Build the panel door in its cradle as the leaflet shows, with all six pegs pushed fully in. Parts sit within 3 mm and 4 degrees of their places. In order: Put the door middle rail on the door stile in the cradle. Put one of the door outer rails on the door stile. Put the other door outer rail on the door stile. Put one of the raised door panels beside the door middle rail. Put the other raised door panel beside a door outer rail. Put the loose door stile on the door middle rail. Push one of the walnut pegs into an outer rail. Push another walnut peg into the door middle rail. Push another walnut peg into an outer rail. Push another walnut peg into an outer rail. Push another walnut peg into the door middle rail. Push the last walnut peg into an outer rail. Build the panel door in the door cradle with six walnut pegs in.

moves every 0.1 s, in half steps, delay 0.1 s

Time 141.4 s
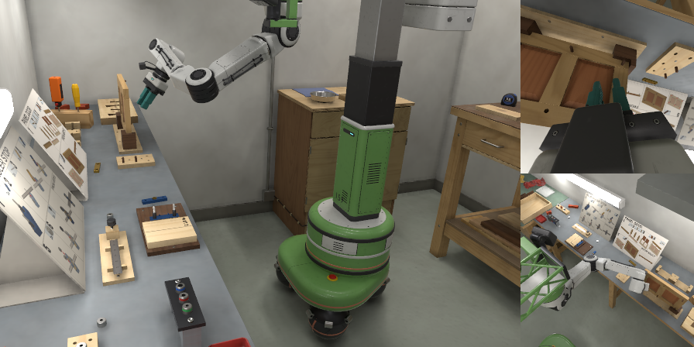C522 R386617688451586487565526429022e459581624

R519532408525490471500
R517534409522490470500
R514532408521490468500
R512534409521492468500
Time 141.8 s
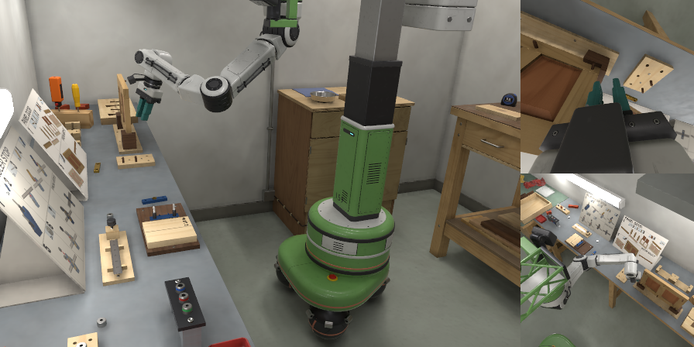C522 R389624669472596499576522439022e469585617

R509534407521492468500
R507534408519492467500
R503534410519492467500
R503538417517492468500
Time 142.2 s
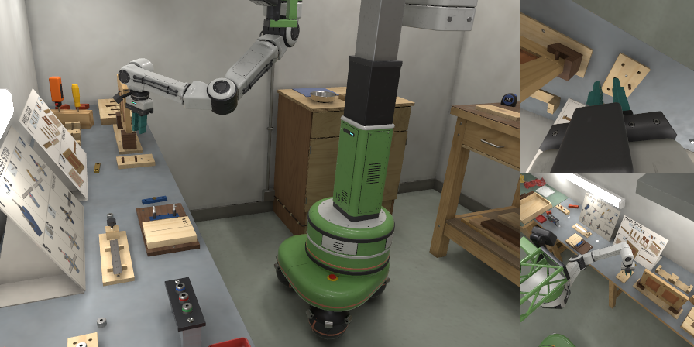C522 R391632649495599513583511446022e471583615

R500542425514492472500
R499540448508496482500
R500534470504498491500
R501520490
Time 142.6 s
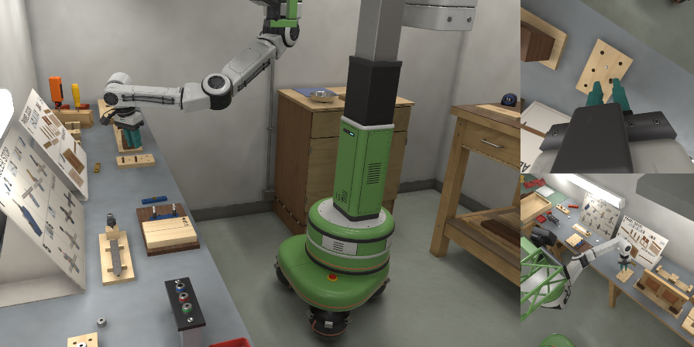C522 R391640636512597522586501450022e466581617

R501508497
hold
hold
R500518500
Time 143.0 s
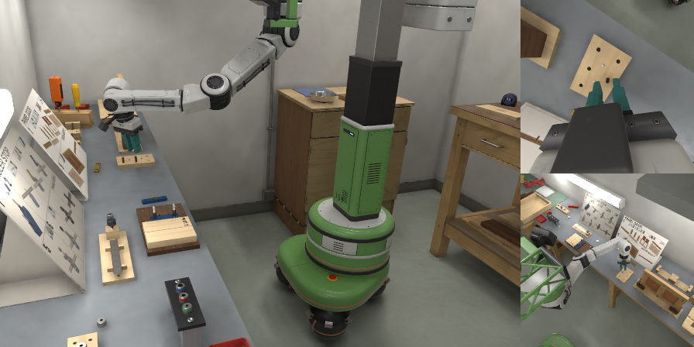C522 R391642635512597523587500450022e466581617

R500534500
R500540500
R500532500
R501518502
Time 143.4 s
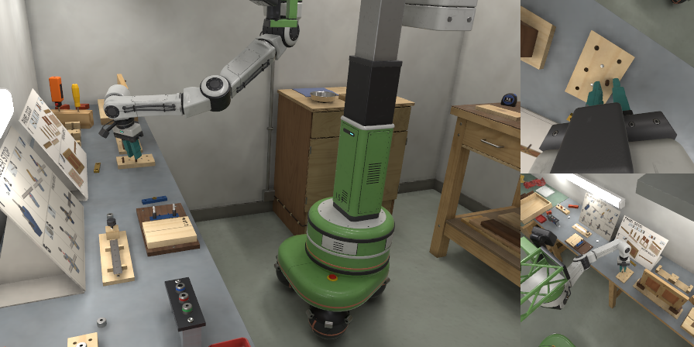C522 R391649635513597523587500450022e466584619

hold
hold
R500500500499500498478
hold
R500498500500500500500
